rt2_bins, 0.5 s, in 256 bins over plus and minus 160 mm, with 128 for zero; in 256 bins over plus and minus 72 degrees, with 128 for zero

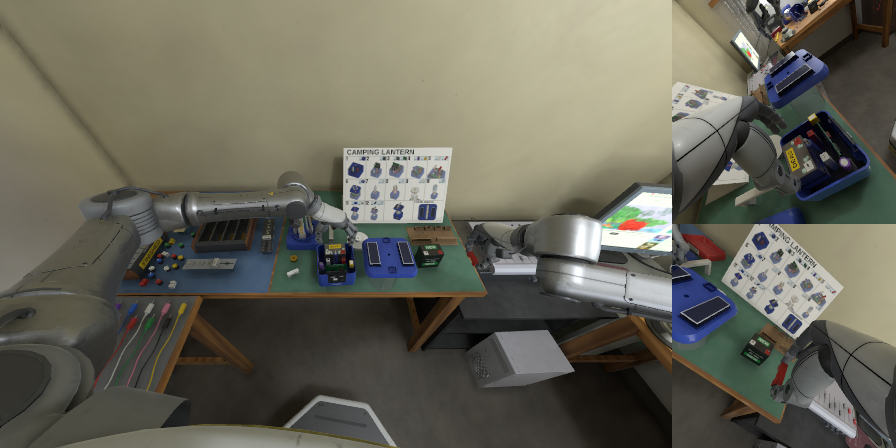R 541 -312 183, 0 0 -100, 98 20 0, 22, tips 14 24 134, 16 76 136, 7 49 68, -12 47 60. L 595 78 120, 0 0 -100, -20 98 0, 81, tips 11 -3 134, 25 -100 135, 7 -100 135, -11 -44 71. Base. Head 8 46. Camera 135 10 684, 69 10 -72, 14 -99 0

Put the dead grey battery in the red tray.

0 128 128 128 128 128 128 238 128 128 128 128 128 128 128 128 128 128 128 128 129 128 119 129 128 128 65 128 128 128 128 130 128 128 129 128 128 128 128 128 128 128 128 128
